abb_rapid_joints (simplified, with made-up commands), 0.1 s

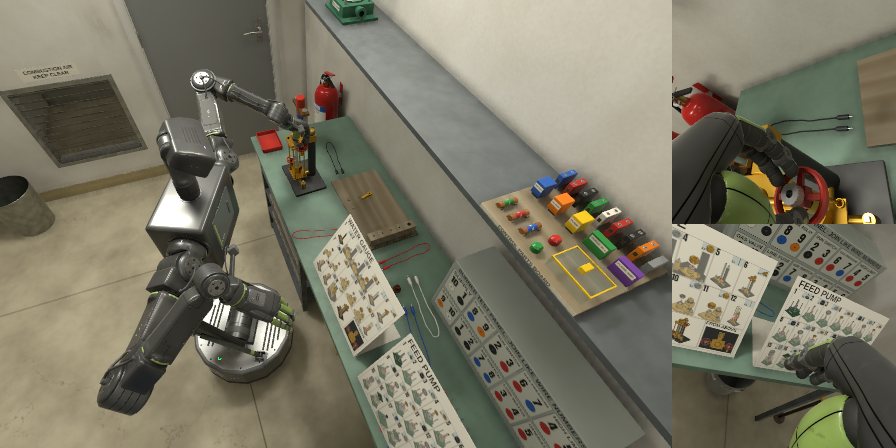R joints 32 95 13 137 -80 92 -132, 303 -315 1205, 0 0 -100, 100 0 0, 96, tips 15 -12 123, 21 106 124, 4 106 125, -13 107 122, -28 104 102. L joints 44 123 -40 134 76 -73 83, 288 486 1116, -1 0 -100, -59 -81 1, 25, tips 16 -27 124, 24 -67 125, 7 -66 125, -10 -40 66, -21 -39 60. Torso joints 470. Base. Camera 469 -683 2114, 0 60 -80, 100 6 4
T_ROB_R: MoveAbsJ [31.7,95.4,13.1,137.3,-80.5,91.6,-132.1], v10, fine, tool0;
T_ROB_R: g_MoveTo 96.0;
T_ROB_R: Set_thumb [15.0,-12.1,123.1];
T_ROB_R: Set_index [21.1,105.7,124.2];
T_ROB_R: Set_middle [4.0,106.3,125.3];
T_ROB_R: Set_ring [-12.5,106.7,121.6];
T_ROB_R: Set_little [-28.1,104.4,102.2];
T_ROB_L: MoveAbsJ [44.2,122.8,-39.9,134.5,75.6,-73.5,82.8], v10, fine, tool0;
T_ROB_L: g_MoveTo 24.6;
T_ROB_L: Set_thumb [15.5,-27.1,123.8];
T_ROB_L: Set_index [23.8,-66.9,124.9];
T_ROB_L: Set_middle [6.6,-66.4,124.9];
T_ROB_L: Set_ring [-9.5,-40.0,65.6];
T_ROB_L: Set_little [-21.4,-38.8,59.9];
Set_torso [469.5];
Set_base [0.0,0.0,0.0];

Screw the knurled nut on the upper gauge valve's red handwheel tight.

T_ROB_R: MoveAbsJ [31.8,95.2,13.1,137.3,-80.5,91.7,-132.1], v10, fine, tool0;
T_ROB_R: Set_thumb [14.9,-12.0,123.1];
T_ROB_L: MoveAbsJ [36.1,117.0,-30.2,133.4,75.4,-88.2,100.8], v400, fine, tool0;
T_ROB_L: Set_thumb [15.4,-27.2,123.8];
T_ROB_L: Set_index [23.8,-67.6,124.7];
T_ROB_L: Set_middle [6.7,-66.8,124.7];
T_ROB_L: Set_little [-21.4,-38.8,59.8];
Set_base [0.1,-0.1,0.0];
